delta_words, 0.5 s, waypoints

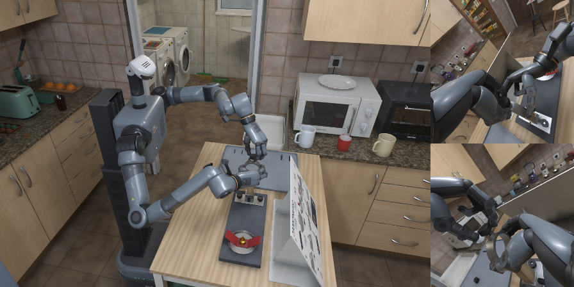R 155 785 963, 17 31 93, 98 0 -18, 61, tips 16 8 124, 27 85 125, 6 86 125, -13 42 57. L 155 722 970, -1 100 1, -63 -1 78, 28, tips 17 -25 123, 26 -70 125, 6 -69 124, -13 -41 65. Base. Camera 1005, 0 56 83, 100 0 0

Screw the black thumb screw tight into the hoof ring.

R near 1 tipaway 0 close 15t503534494i499482498m500483497r500500500 L right 1 near 4 ccw 46 close 7t499497500i500504500m500504500r500500502 B500500500
